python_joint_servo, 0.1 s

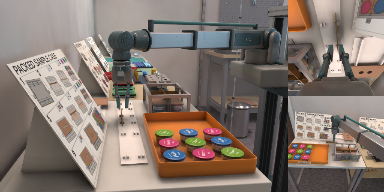R joints -30 91 209 208 0 -91 -58, 806 441 61, -1 -1 -100, 100 -3 -1, 16. Torso joints 650. Camera 832 1409 328, -11 -97 -24, -99 11 0
arm.servo_j([-0.529, 1.581, 0.209, 0.208, -0.003, -1.590, -1.012])
arm.gripper.move(0.016)
torso.move(0.650)

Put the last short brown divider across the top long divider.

arm.servo_j([-0.530, 1.574, 0.210, 0.208, -0.003, -1.571, -1.046])
